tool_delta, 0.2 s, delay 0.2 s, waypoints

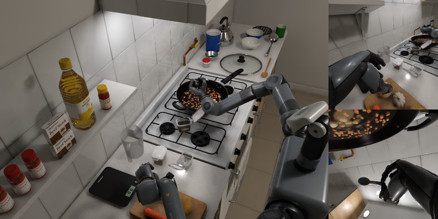R 147 912 1344, 21 -50 84, -86 32 40, 0, tips 15 33 107, 25 55 109, 6 45 64, -14 43 58. L -93 949 696, 30 86 41, 60 17 -79, 60, tips 17 -9 124, 27 -85 125, 6 -85 125, -16 -86 121. Camera 1171, -4 65 76, 100 6 0

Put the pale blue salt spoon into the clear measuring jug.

R502504502481542492501t503508496i499492495m500500500r500500500 L500500501500500501501t500499500i500500500m500499500r500501500
